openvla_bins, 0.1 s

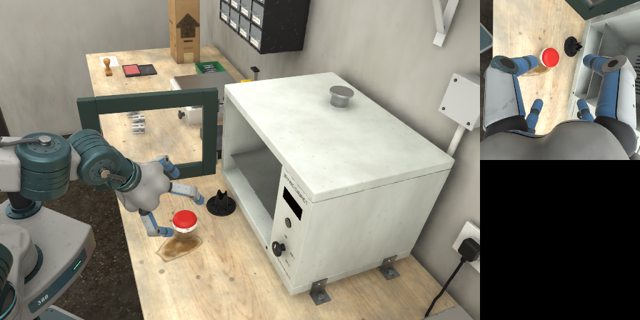R -154 91 849, 33 37 87, 94 -9 -32, 112, tips 0 -64 158, 67 0 158, 0 67 158, -67 0 158. Camera 1657, 6 -81 -59

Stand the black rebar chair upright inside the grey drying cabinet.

127 132 142 113 118 125 155 128 126 128 127 128 128 128 127 128 129 128 128
